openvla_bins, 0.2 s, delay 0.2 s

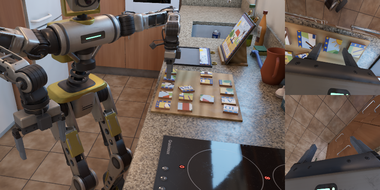R -281 143 817, -1 88 47, 72 -32 62, 110. L 128 -104 1351, -1 88 47, 19 -46 87, 67. Base. Camera 584, 1 -88 -47

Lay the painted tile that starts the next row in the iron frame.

128 128 128 128 128 128 255 128 134 131 128 130 129 155 128 128 128
